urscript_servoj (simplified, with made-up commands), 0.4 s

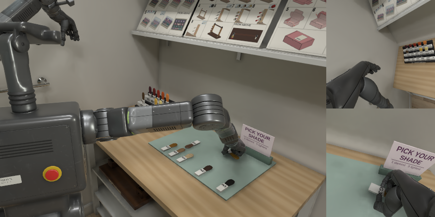R joints 67 123 -106 85 78 -12 73, 139 -803 14, 34 2 -94, 13 -99 2, 10, tips 18 29 106, 18 64 108, 6 44 68, -10 40 60, -21 40 55. L joints 136 -9 -69 39 89 -90 24, 510 -123 509, 7 -4 -100, -86 50 -8, 96, tips 15 12 123, 21 -106 124, 4 -106 125, -13 -107 122, -28 -104 102. Torso joints 222. Base. Camera -660 -179 650, 87 -30 -39, -31 -95 3
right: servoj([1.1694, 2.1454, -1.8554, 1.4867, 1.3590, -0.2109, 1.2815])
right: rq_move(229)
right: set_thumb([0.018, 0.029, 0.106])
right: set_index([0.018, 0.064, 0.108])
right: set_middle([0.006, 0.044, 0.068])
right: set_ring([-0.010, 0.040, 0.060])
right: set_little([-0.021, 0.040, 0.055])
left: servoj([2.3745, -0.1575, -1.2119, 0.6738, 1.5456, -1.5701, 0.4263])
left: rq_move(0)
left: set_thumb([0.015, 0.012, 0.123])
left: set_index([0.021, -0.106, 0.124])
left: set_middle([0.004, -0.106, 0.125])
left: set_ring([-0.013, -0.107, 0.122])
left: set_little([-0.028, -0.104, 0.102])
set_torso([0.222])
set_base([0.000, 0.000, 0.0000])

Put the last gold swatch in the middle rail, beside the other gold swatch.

right: servoj([1.1307, 2.1697, -1.8035, 1.5024, 1.4454, -0.2298, 1.2066])
right: rq_move(255)
right: set_thumb([0.017, 0.036, 0.103])
right: set_index([0.019, 0.057, 0.105])
right: set_middle([0.006, 0.044, 0.063])
right: set_ring([-0.010, 0.041, 0.057])
right: set_little([-0.021, 0.041, 0.052])
left: servoj([2.3745, -0.1581, -1.2119, 0.6726, 1.5456, -1.5699, 0.4258])
set_base([0.000, 0.000, 0.0002])
